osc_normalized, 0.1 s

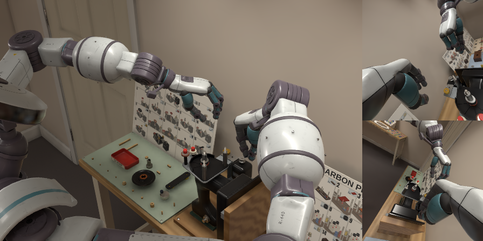R 697 -245 1134, -1 -4 -100, 19 98 -4, 0, tips 21 48 153, 25 68 155, 9 55 85. L 760 -15 1130, 27 -24 -93, -71 61 -36, 23, tips 21 -36 153, 34 -79 155, 9 -80 154. Base. Camera -110 -908 1948, 53 63 -56, 75 -67 -4

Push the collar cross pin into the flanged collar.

[0.007, 0.129, -0.008, 0.002, -0.028, 0.023, 1.00, 0.000, 0.000, 0.000, 0.000, 0.000, 0.000, 0.000, 0.000, 0.000, -0.067, 0.131, -0.005, 0.047, 0.056, 0.030, 0.60, 0.000, 0.000, 0.000, 0.000, -0.009, 0.000, 0.000, -0.006, 0.000, 0.000, 0.000, 0.000]
